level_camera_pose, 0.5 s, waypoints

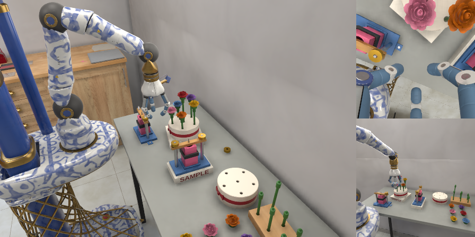R -124 545 927, 0 100 0, 34 0 -94, 43, tips 0 -30 146, 26 14 146, -25 16 147. Base. Camera 735, -3 53 85, 100 5 0
R469636482500600500534500406043t500500500i500500500m500500500 B500500500

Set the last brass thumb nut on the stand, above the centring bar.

R498638468500600499585499447044i501501500m499500500
